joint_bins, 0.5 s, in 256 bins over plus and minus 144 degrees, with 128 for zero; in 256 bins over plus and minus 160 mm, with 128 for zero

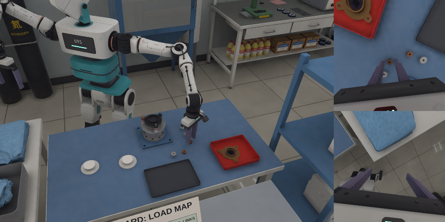R joints -26 130 23 115 -60 68 -144, 395 -321 227, 0 0 -100, 0 -100 0, 128. L joints 90 96 -115 69 99 -68 -139, 267 705 34, 0 0 -100, 94 -34 0, 38. Torso joints 388. Base. Camera 1271 948 1068, -72 -27 -63, -35 94 0

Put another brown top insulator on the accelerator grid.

128 128 128 128 128 128 128 255 127 127 127 128 129 130 128 75 128 128 128 128
